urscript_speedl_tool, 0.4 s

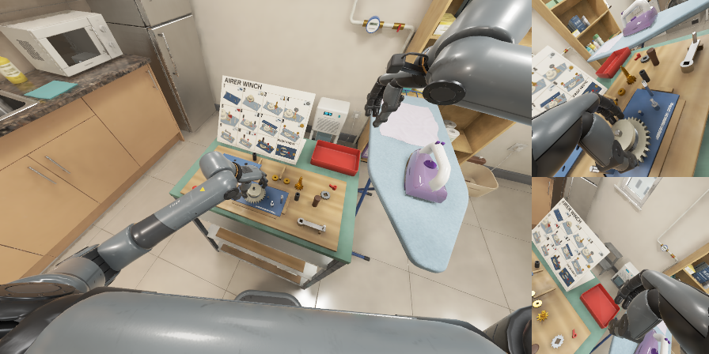R 276 261 397, 0 100 0, 8 0 100, 28, tips 17 24 123, 25 67 124, 6 69 124, -13 41 66. L -45 561 372, 0 100 1, -78 1 -63, 62, tips 17 -7 124, 27 -86 125, 6 -86 125, -13 -40 66. Camera 613, 0 79 61, 100 0 0

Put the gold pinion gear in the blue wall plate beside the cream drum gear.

speedl(in_tool([0.009, -0.001, 0.014, 0.00, 0.00, 0.00]), a=5) # right
rq_move(181) # right
set_thumb([-0.001, -0.016, 0.005]) # right
set_index([0.000, 0.011, 0.003]) # right
set_middle([0.000, 0.006, 0.002]) # right
set_ring([0.000, -0.002, 0.003]) # right
speedl(in_tool([-0.002, 0.001, -0.044, 0.00, 0.00, 0.00]), a=5) # left
rq_move(88) # left
set_thumb([0.000, 0.000, 0.000]) # left
set_index([0.000, 0.000, 0.000]) # left
set_middle([0.000, 0.000, 0.000]) # left
set_ring([0.000, 0.000, 0.000]) # left
